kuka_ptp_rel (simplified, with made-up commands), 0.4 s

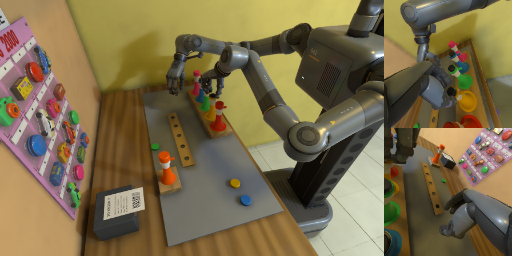R joints 39 54 -19 92 79 -76 -23, 643 -266 120, 2 1 -100, 64 77 2, 41, tips 16 19 124, 26 75 125, 6 76 124, -13 40 67. L joints 62 27 -53 111 56 -75 26, 501 -134 165, 1 -2 -100, -50 86 -2, 34, tips 16 -20 124, 26 -70 125, 6 -71 125, -13 -41 64. Torso joints 623. Base. Camera 702 615 626, -10 -75 -65, -99 16 -3

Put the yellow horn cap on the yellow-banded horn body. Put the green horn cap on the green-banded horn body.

R: PTP_REL {A1 6.20, A2 -6.40, A3 -6.61, A4 -2.83, A5 -8.30, A6 2.23, A7 9.78}
R: GRIP(40.7)
L: PTP_REL {A1 0.76, A2 4.58, A3 5.96, A4 1.78, A5 6.32, A6 -3.10, A7 -3.33}
L: GRIP(37.3)
L: SET_thumb({thumb_x 0.1, thumb_y 0.7, thumb_z -0.6})
L: SET_index({index_x -0.1, index_y -1.7, index_z 0.0})
L: SET_middle({middle_x 0.0, middle_y 0.3, middle_z -0.5})
